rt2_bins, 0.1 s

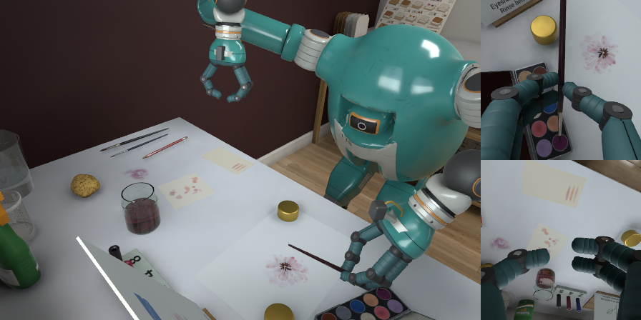R 464 -222 210, 12 5 -99, -42 91 0, 22, tips 0 -20 130, 12 19 130, -12 19 131. L 579 239 82, 47 -35 -81, -61 -79 -2, 1, tips 0 10 145, 12 -9 147, -12 -9 146. Base. Camera 966 380 536, -57 -62 -54, -74 67 1

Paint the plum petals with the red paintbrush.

0 128 128 128 128 128 128 210 128 128 128 128 128 128 128 128 128 137 112 130 128 128 128 255 128 128 128 128 128 128 128 128 128 128 128 128
